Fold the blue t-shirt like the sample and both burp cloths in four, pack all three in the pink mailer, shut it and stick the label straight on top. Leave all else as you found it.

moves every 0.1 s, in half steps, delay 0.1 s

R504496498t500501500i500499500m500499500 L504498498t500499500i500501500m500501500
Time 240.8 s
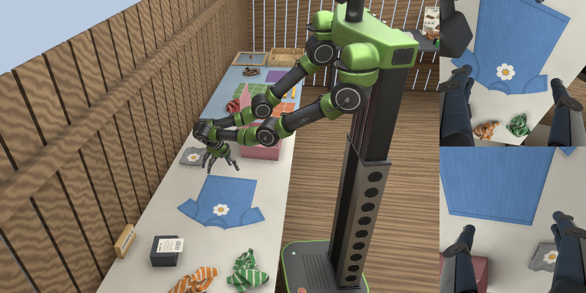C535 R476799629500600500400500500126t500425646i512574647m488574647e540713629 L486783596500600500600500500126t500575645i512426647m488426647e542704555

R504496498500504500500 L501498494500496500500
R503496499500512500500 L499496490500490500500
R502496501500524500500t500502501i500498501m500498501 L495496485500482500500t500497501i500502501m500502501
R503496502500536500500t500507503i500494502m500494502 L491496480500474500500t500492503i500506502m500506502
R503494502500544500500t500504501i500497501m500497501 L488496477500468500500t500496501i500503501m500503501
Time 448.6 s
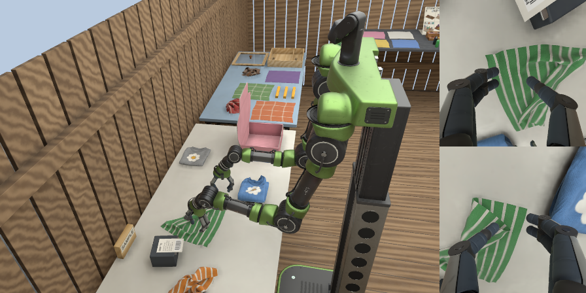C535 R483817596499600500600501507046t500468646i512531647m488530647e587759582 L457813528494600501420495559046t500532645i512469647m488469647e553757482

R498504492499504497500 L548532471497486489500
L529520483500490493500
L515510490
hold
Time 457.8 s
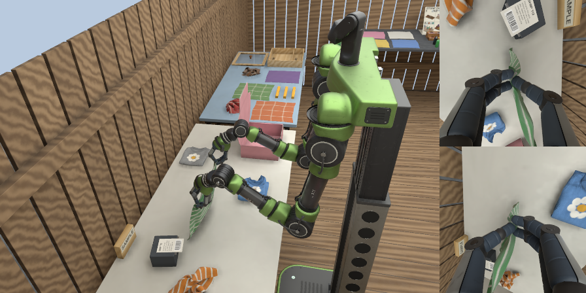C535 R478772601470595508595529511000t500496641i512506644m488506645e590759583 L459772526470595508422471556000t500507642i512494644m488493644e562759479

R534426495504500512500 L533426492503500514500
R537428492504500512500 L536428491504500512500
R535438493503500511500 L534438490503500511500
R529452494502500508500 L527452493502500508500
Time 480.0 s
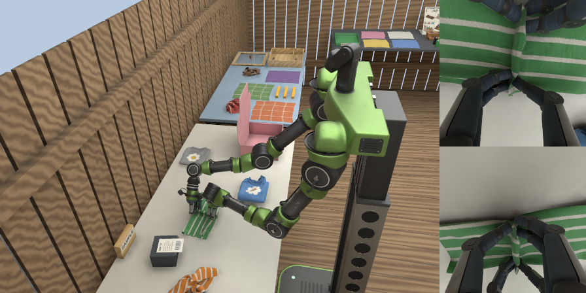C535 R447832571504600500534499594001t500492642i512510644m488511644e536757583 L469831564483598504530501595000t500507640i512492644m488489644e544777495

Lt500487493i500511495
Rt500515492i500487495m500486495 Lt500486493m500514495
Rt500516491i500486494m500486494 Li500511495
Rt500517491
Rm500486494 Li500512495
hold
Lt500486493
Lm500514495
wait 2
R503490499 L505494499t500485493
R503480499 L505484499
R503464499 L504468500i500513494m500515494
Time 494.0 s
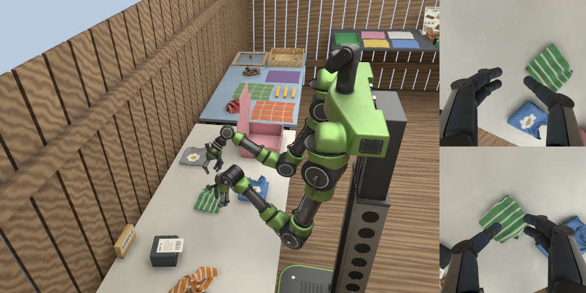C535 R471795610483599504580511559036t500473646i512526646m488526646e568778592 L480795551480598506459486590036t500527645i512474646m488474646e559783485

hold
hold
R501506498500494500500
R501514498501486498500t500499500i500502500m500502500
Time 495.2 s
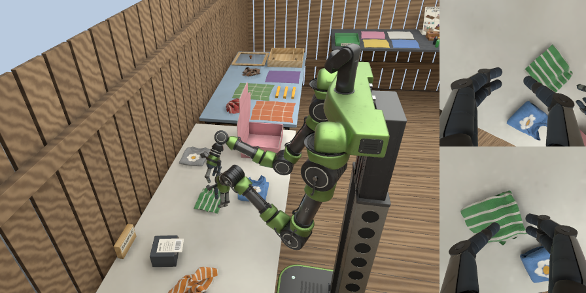C535 R470810610488599502548504587044t500469646i512530647m488530647e564776594 L480795551479598505458486590036t500527645i512474646m488474646e560783485

R501552498504458493500t500498500m500502500
R500552500504460493500i500501500
R501554498502472497500
R501556498503484499500
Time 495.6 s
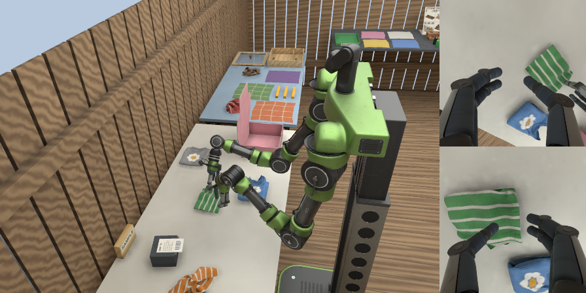C535 R470819610492600502528501596047t500467646i512531647m488532647e560774596 L480795551479598505458486590036t500527645i512474646m488474646e560783485

R501558498
R503558499
R503550499
R503538499500500500500
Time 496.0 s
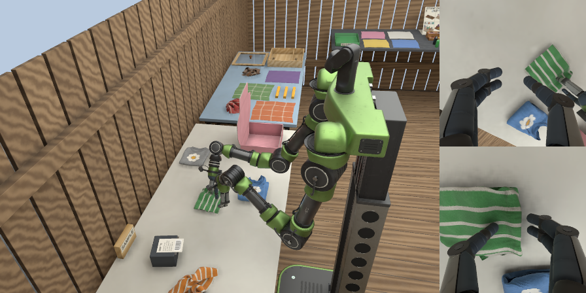C535 R470828610491600502525500597048t500467646i512532647m488532647e560774595 L480795551479598505458486590036t500527645i512474646m488474646e560783485

R501522498
R501510498
hold
hold
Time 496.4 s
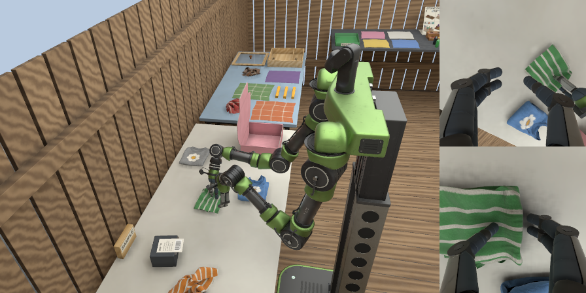C535 R470831610491600502525500597047t500467645i512532647m488532647e560774596 L481795551479598505458486590036t500527645i512474646m488474646e560783485

L500500500
hold
Rt500502500i500498500m500499500
Rt500506499i500495499m500495499
Rt500513497i500490498m500490498
Rt500521494i500484496m500484496
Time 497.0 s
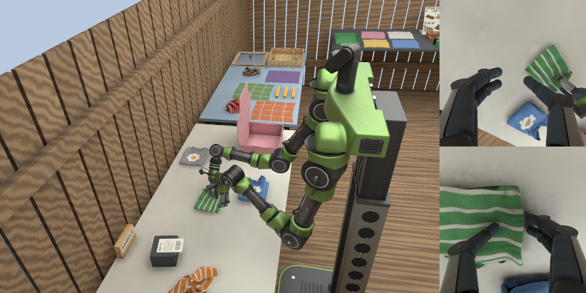C535 R470831610491600502525501597038t500472644i512527646m488527646e560774596 L480795551479598505458486590036t500527645i512474646m488474646e560783485

Rt500520494i500485496m500484496
Rt500509498i500492499m500492499
Rt500500502i500498501m500498501
Rt500494503i500503502m500503502
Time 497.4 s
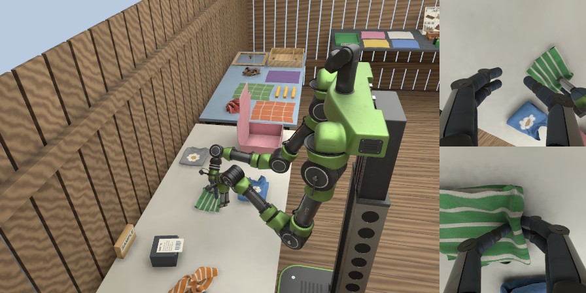C535 R470832610491600502525500597010t500488641i512515644m488515644e560774595 L480795551479598505458486590036t500527645i512474646m488474646e560783485

Rt500490504i500507502m500507502
Rt500488504i500509503m500509503
Rt500489503i500508502m500508502
Rt500490502
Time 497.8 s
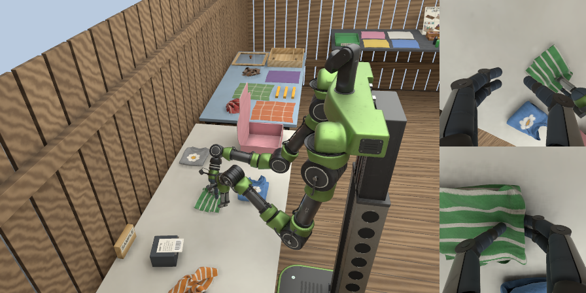C535 R470831610491600502525500597028t500478645i512523647m488522646e560774595 L480795551479598505458486590036t500527645i512474646m488474646e560783485

Rt500492502m500504501
Rt500493501
Rt500497501i500499500m500501500
Rt500504499i500496499m500497499
Rt500510497i500492498m500492498
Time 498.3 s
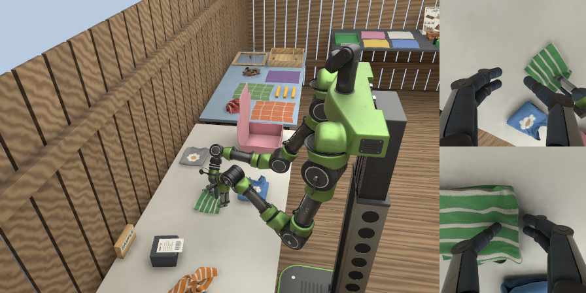C535 R470831610491600502525500597035t500473645i512525647m488525647e560774596 L480795551479598505458486590036t500527645i512474646m488474646e560783485

Rt500516495i500489497m500488497
Ri500491497
Rt500496502i500502501m500502501
Rt500499502i500499501m500499501
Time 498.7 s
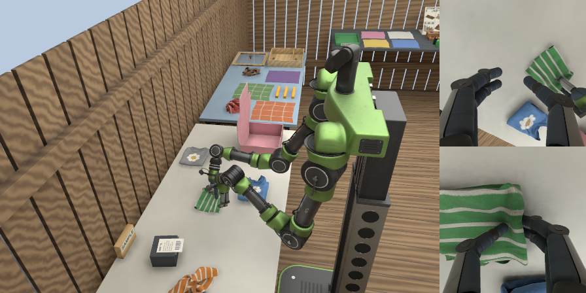C535 R470832610491600502525500597011t500487641i512515644m488515644e560774595 L480795551479598505458486590036t500527645i512474646m488474646e560783485

Rt500505499i500495499m500495499
Rt500509497i500491498m500492498
Rt500514494i500488496m500488496
Rt500510496i500491497m500491497
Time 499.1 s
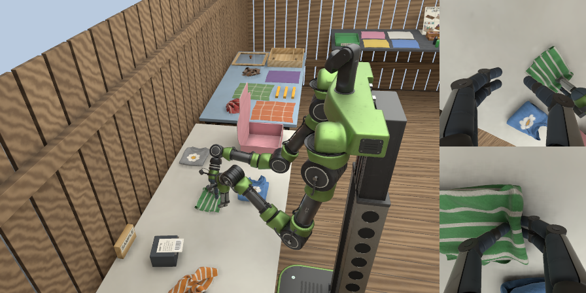C535 R470831610491600502525500597007t500488642i512512644m488512644e560774595 L480795551479598505458486590036t500527645i512474646m488474646e560783485

Rt500510496i500490497m500490497
Rt500508497
Rt500512495i500489496m500488495
Rt500514494i500488495m500487495
Rm500487494
Rt500514493i500487495m500486494
Rt500515493
hold
Ri500486494m500485494
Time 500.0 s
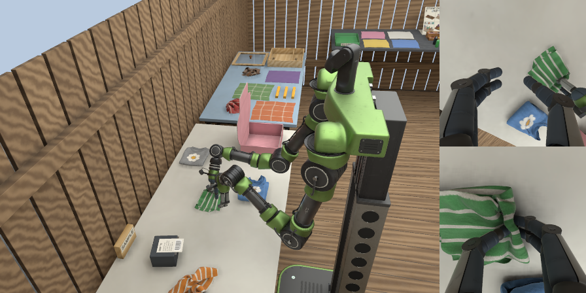C535 R470831610491600502525500597000t500493642i512508644m488509645e560774595 L480795551479598505458486590036t500527645i512474646m488474646e560783485

Rt500515492m500485493
hold
Rt500516492m500484493
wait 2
R501488498
R500476496
R500460493
R499448490
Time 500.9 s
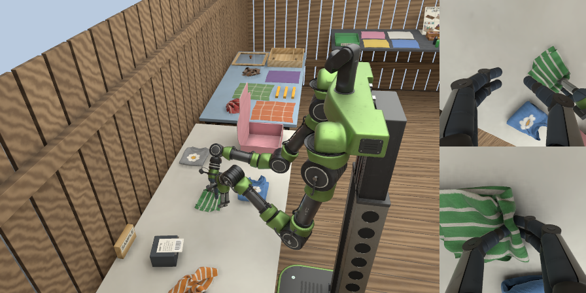C535 R470828609491600502525500597000t500493642i512508645m488509645e560774595 L480795551479598505458486590036t500527645i512474646m488474646e560783485

R498440487
R498436487
R498434487i500485493
R499434486
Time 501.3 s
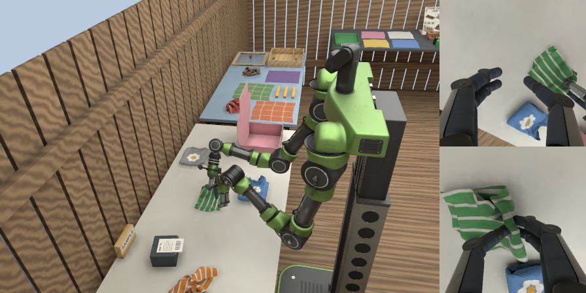C535 R469818608491600502525500597000t500493642i512508644m488509645e560774595 L480795551479598505458486590036t500527645i512474646m488474646e560783485

R498436485
R498436485
R498436485
R497436482
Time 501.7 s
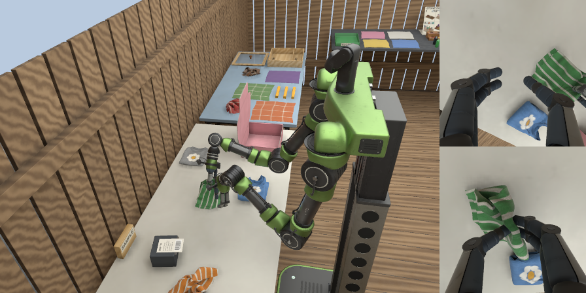C535 R469808605491600502525500597000t500493642i512507644m488509645e558773595 L480795551479598505458486590036t500527645i512474646m488474646e560783485

R497438482
R497436482
R497436482
R498438480
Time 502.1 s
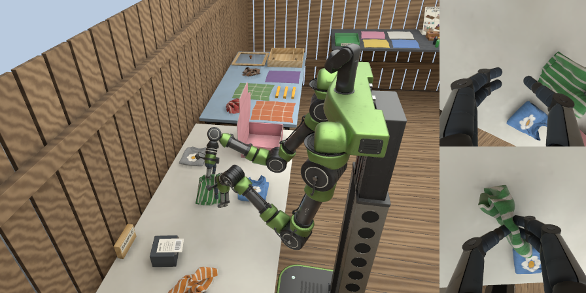C535 R468799603491600502525500597000t500493642i512507644m488509645e556772594 L480795551479598505458486590036t500527645i512474646m488474646e560783485

R496438479
R496440479
R497446482
R498458485
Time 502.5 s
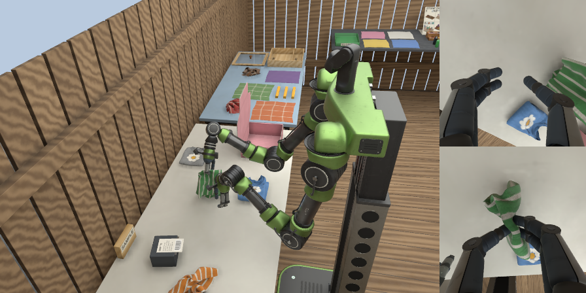C535 R467789600491600502525500597000t500493642i512507644m488509645e553770594 L480795551479598505458486590036t500527645i512474646m488474646e560783485

R499472490
hold
hold
hold
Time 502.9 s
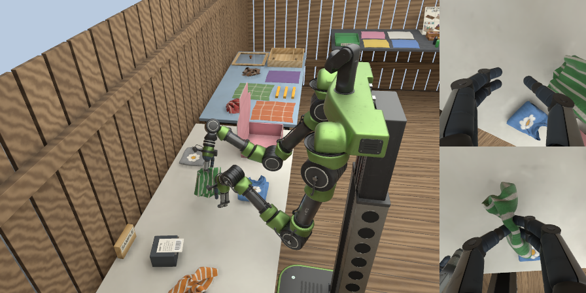C535 R467785598491600502525500597000t500493642i512507644m488509645e551769594 L480795551479598505458486590036t500527645i512474646m488474646e560783485

hold
hold
hold
hold
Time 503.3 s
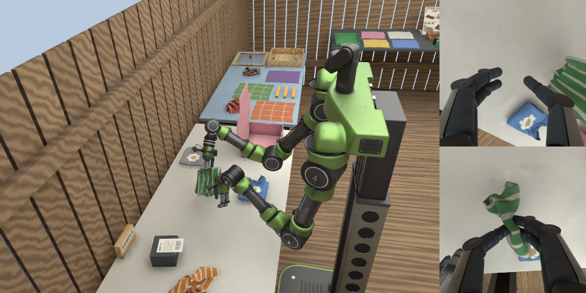C535 R467785598491600502525500597000t500493642i512507644m488509645e551768594 L480795551479598505458486590036t500527645i512474646m488474646e560783485

hold
hold
hold
hold
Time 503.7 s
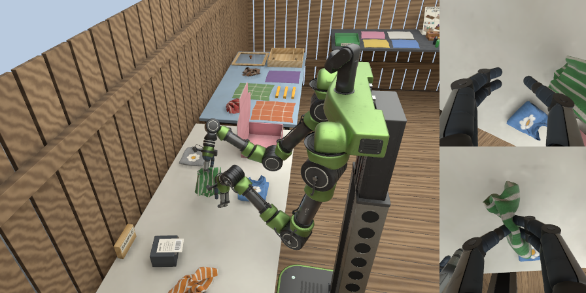C535 R467785598491600502525500597000t500493642i512507644m488509645e551768594 L480795551479598505458486590036t500527645i512474646m488474646e560783485

hold
hold
hold
hold
